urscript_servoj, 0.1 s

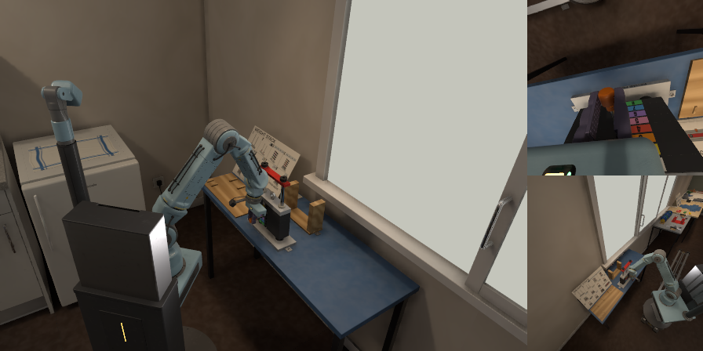R joints 52 33 18 119 -25 43 8, 386 -259 115, -8 8 -99, 70 71 0, 20. Torso joints 451. Base. Camera -909 -572 1108, 85 17 -50, 22 -98 3
servoj([0.9155, 0.5695, 0.3078, 2.0753, -0.4389, 0.7544, 0.1398])
rq_move(184)
set_torso([0.451])
set_base([0.000, 0.000, 0.0000])

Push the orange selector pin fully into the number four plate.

servoj([0.9142, 0.5768, 0.3061, 2.0586, -0.4419, 0.7650, 0.1344])
rq_move(214)
set_base([0.000, 0.000, 0.0001])
